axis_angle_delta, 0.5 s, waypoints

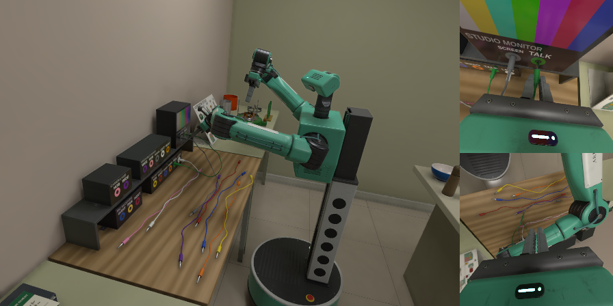R 410 91 453, 15 34 -93, 0 94 35, 5. L 728 -30 174, 70 1 -71, 1 -100 0, 12. Base. Camera 173 1435 785, 20 -89 -42, -96 -25 8

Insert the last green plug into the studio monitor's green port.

right position: 0.0 0.1 0.0; rotation: -0.98 -0.08 -0.19 0.6; gripper: 0.8
left position: 1.4 0.0 0.1; rotation: -0.54 -0.82 0.18 0.5; gripper: 0.0
base: 0.0 0.0 0.0
